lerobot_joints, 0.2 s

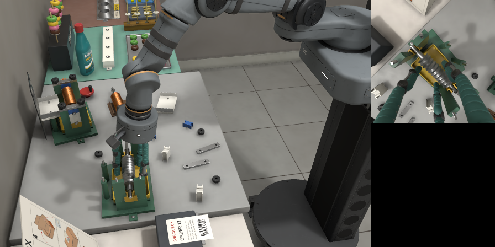R joints 1 -19 66 78 -12 31 104, 681 146 69, 16 2 -99, 99 1 16, 66. Torso joints 804. Base. Camera 649 866 821, -12 -76 -64, -99 16 0
{"j1.pos": 0.6, "j2.pos": -19.4, "j3.pos": 65.7, "j4.pos": 78.5, "j5.pos": -12.2, "j6.pos": 31.3, "j7.pos": 103.7, "grip.pos": 51, "t1.pos": 803.5, "forward.pos": 0.0, "left.pos": 0.0, "turn_left.pos": 0.0}

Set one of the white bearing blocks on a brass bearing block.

{"j1.pos": 0.3, "j2.pos": -19.1, "j3.pos": 63.9, "j4.pos": 78.4, "j5.pos": -13.0, "j6.pos": 34.2, "j7.pos": 102.8, "grip.pos": 51, "t1.pos": 803.6, "forward.pos": 0.0, "left.pos": 0.0, "turn_left.pos": 0.0}
